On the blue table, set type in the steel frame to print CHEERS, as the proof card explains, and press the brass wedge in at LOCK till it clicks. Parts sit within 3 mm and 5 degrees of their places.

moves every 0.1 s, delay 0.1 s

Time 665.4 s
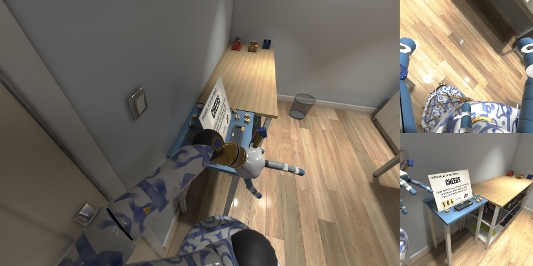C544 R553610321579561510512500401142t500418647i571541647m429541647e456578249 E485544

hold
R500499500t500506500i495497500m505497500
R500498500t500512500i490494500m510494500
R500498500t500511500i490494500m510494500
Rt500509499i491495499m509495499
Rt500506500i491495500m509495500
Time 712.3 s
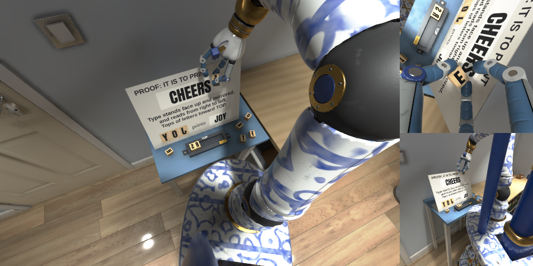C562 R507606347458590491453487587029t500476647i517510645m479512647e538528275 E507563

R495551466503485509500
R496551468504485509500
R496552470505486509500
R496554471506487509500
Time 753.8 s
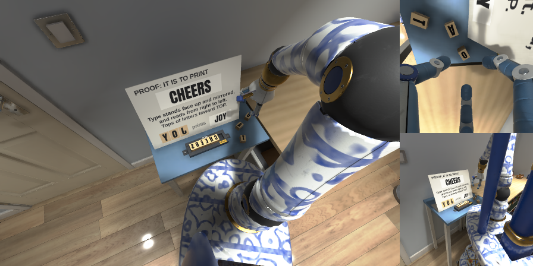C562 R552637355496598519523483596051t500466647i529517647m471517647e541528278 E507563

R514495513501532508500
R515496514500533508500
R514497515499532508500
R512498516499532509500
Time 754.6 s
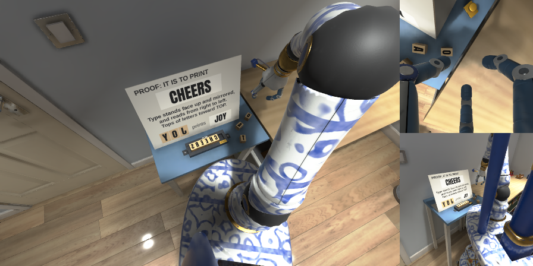C562 R562635369490598519594504533051t500466647i529517647m471517647e540533293 E507563

R499504523492531508500
R494507525490530507500
R485511527488529505500
R476515528486527503500
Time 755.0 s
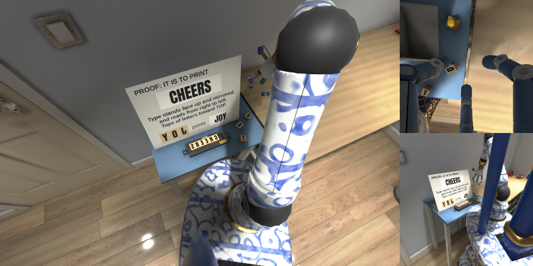C562 R557639381486599506597515480051t500466647i529517647m471517647e537541308 E507563

R470521524486523501500
R469526520488517500500
R476527512492510500500
R487525505496505500500
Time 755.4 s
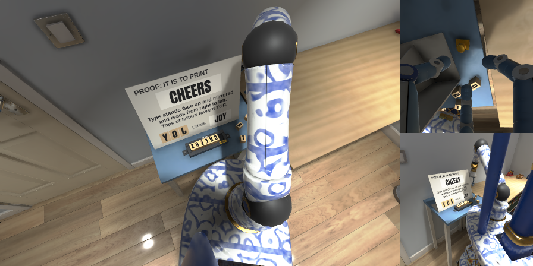C562 R547649388486599493590510458052t500466647i529517647m471517647e530554322 E507563

R495515501
hold
R500500500
hold
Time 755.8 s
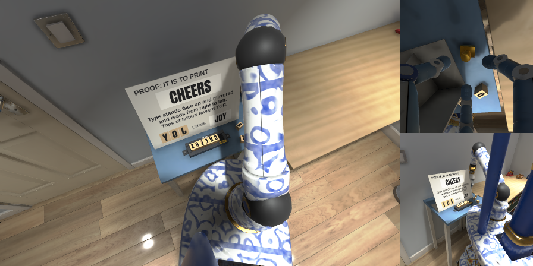C562 R545653388486599492590510456052t500466647i529517647m471517647e529556324 E507563

hold
hold
R498506500t500505500i495497500m505497500
R497512500t500511500i491495500m509495500
R496516500t500503499i495497498m505497498
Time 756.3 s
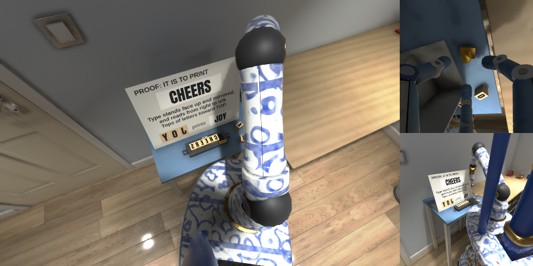C562 R545656388486599492590510456039t500473647i524514647m476514647e529557324 E507563

R497518500501499499500t500501500i498499500m502499500
R498517500t500503500i497498500m503498500
R498513499t500506499i495497499m505497499
R499508500t500501500i499499500m501499500
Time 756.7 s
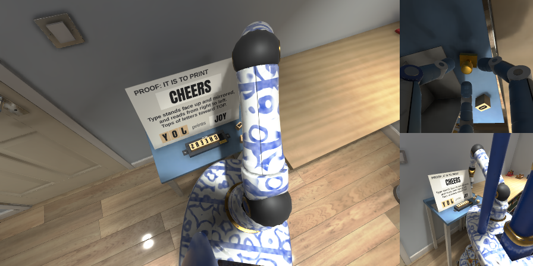C562 R544663388487599493590509457031t500477646i520512646m480512646e528559326 E507563

R500505500t500501500i498499500m502499500
R500502500t500504499i494497498m506497498
Rt500501500i499499500m501499500
Rt500504499i494497498m506497498
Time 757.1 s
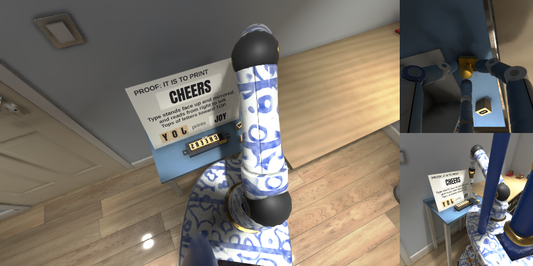C562 R544664388487599493590509457025t500478646i517510645m483510645e528560327 E507563

Rt500502501i499499501m501499501
Rt500508501i494496501m506496501
Rt500505501i498499501m502499501
Rt500504498i495497498m505497498
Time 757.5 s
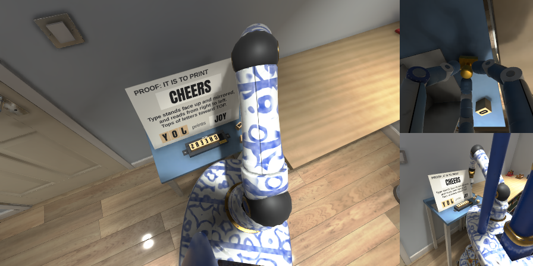C562 R544664388487599493590509457016t500484647i514508647m486508647e528560327 E507563

Rt500506497i490495495m509495495
Rt500508495i487493493m513493493
hold
Ri489494494m511494494
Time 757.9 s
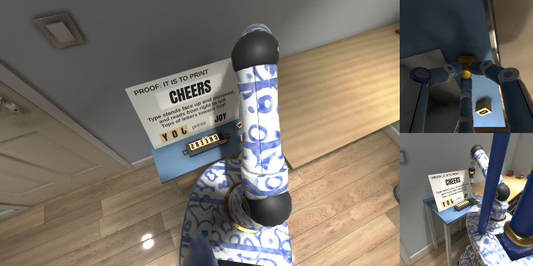C562 R544664388487599493590509457013t500485645i513507645m488507645e528560327 E507563

hold
Rt500507497
hold
R500497500
R500495500
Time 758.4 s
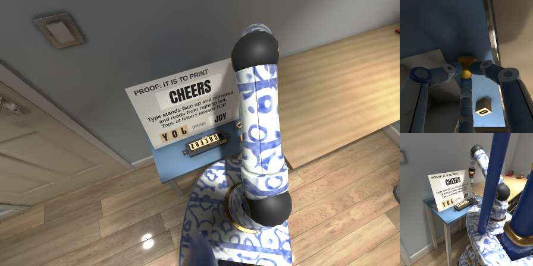C562 R544664388487599493590509457013t500485645i513507645m488507645e528560327 E507563

R500491499
R501486499
R504476499501499501500
R510468497502496502500
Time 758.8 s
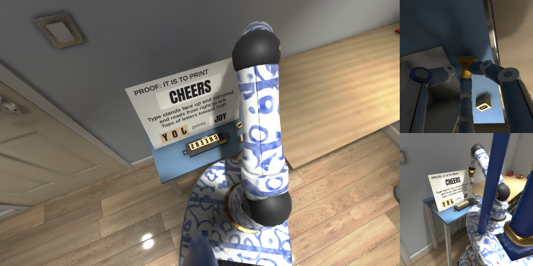C562 R544659388486599493590509458013t500485645i513507645m488507645e529557324 E507563

R523460492505491505500
R534457487508486506500
R538458481510483506500
R536460476512480504500
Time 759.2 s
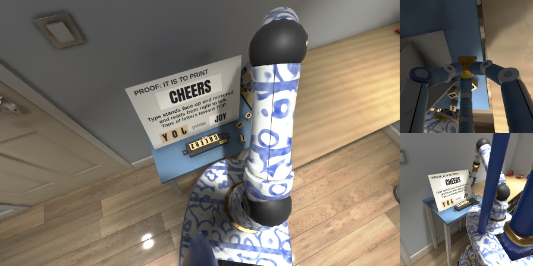C562 R557640383479598502595521477013t500485645i513506645m488507645e538546314 E507563

R528467472512477501500
R519474469512475498500
R505484469510473495500
R493494469508471492500
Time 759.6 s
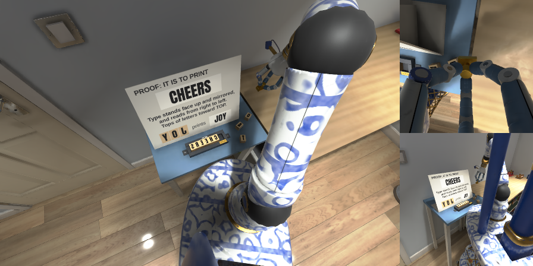C562 R565629372478597512597521512013t500485645i513507645m488507645e544535297 E507563

R481503471506470490500
R473509472503469489500
R467513472501470490500
R464516472499470490500
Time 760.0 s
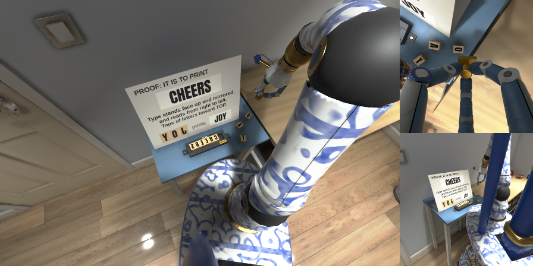C562 R555632358488599512580502560013t500485645i513506645m488507645e541530283 E507563

R462518472498471491500
R461519472498472492500
R460519469498472493500
R461519468499473494500
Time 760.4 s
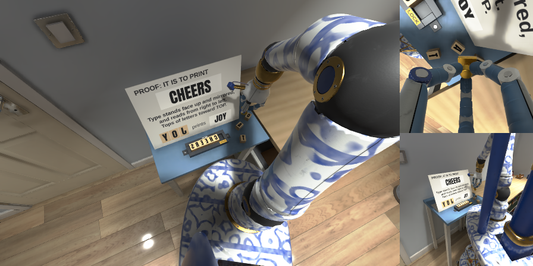C562 R540639347496600507551495586013t500485645i513506645m488507645e539528275 E507563

R464522468500475495500
R469525471501479496500
R480525481501487498500
R489523490500493499500
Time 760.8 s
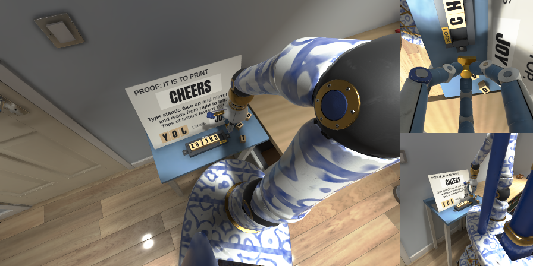C562 R526649334502600508519492598013t500485645i513506645m488507645e536528274 E507563

R496513496
R499504499
R501500499500500501500
hold
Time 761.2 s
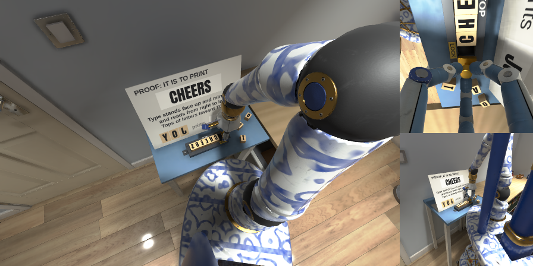C562 R525655332502600508515492599013t500485645i513506645m488507645e535528277 E507563

hold
R495502499
R491505498501499501500
R493506498
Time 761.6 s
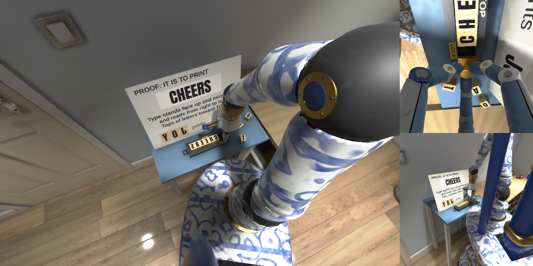C562 R523655331501600508515492599013t500485645i513506645m488507645e534529278 E507563

R496505498501499502500
R498504499
R500503499
R501503498
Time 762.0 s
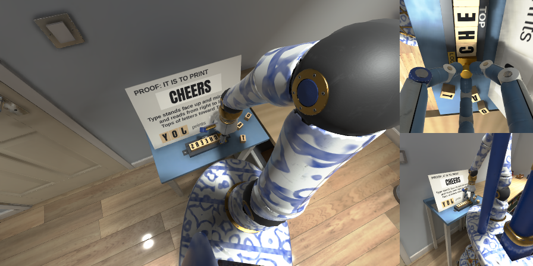C562 R522658331499600509514491599013t500485645i513506645m488507645e534529279 E507563

R501503498
R500502499497500499500
R500501501494500497500
R499502504491500496500
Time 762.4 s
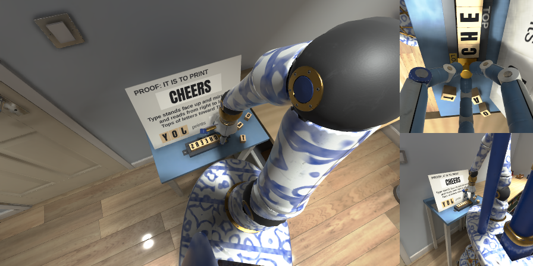C562 R522659330500600506514494599013t500485645i513506645m488507645e533530282 E507563

R498503505490500496500
R498503504492500497500
R499502503496500498500
R500501502498500499500t500506497i488494493m510493494e493503505
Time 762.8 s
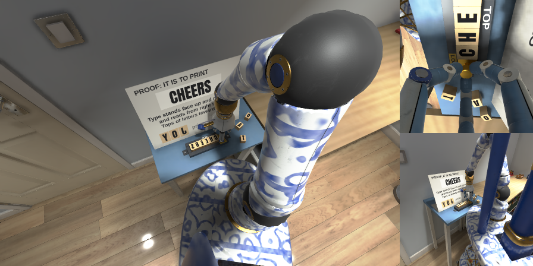C562 R521660332506600494514505599013t500485645i513506645m488507645e529532288 E507563

hold
hold
hold
hold
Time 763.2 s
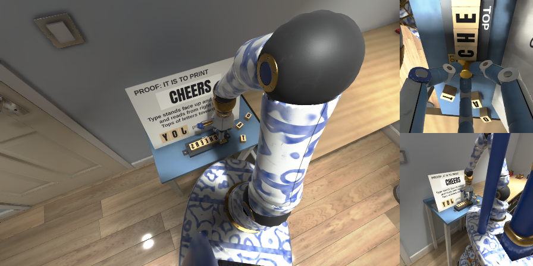C562 R521660332506600493514506599013t500485645i512506645m487506645e528532289 E507563

R500501500t500509496i486493492m514493492
R500503500t500516491i479488485m521489485
R500505500t500517491i477488484m522488485
R501506500m522488485
